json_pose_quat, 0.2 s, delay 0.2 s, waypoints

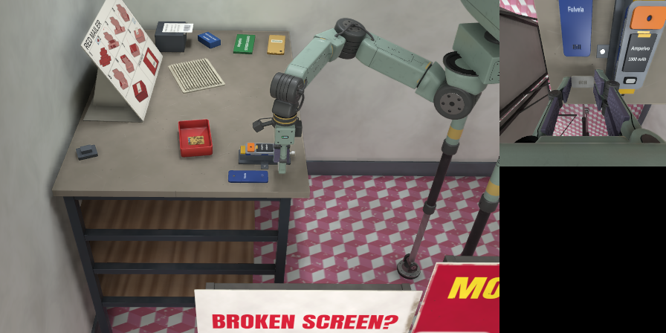R 747 69 49, 0 0 -100, -14 -99 0, 38. Base. Camera 1021 1233 1034, -12 -76 -64, -99 14 1
{"arm": {"position": [0.747, 0.069, 0.049], "rotation": [0.001, -0.998, 0.069, 0.001], "gripper": 0.038}, "base": [0.000, 0.000, 0.000]}

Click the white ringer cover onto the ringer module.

{"arm": {"position": [0.743, 0.006, 0.075], "rotation": [0.000, -0.997, 0.071, -0.004], "gripper": 0.030}}
